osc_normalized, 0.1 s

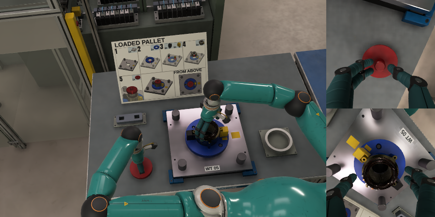R 433 159 132, -3 2 -100, -71 71 3, 107, tips 0 -63 145, 12 62 147, -12 61 147. L 341 451 45, -1 -1 -100, -98 -19 1, 31, tips 0 24 145, 12 -24 146, -12 -23 147. Base. Camera -207 332 1233, 56 0 -83, -9 -99 -6

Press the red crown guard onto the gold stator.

[-0.087, -0.077, 0.073, 0.000, 0.000, 0.000, -0.70, 0.000, 0.000, 0.000, 0.000, 0.000, 0.000, 0.000, 0.000, 0.000, -0.002, 0.001, -0.019, 0.000, 0.000, 0.000, 0.73, 0.000, 0.039, 0.024, 0.000, -0.028, 0.012, 0.000, -0.022, 0.019, 0.000, 0.000, 0.000]
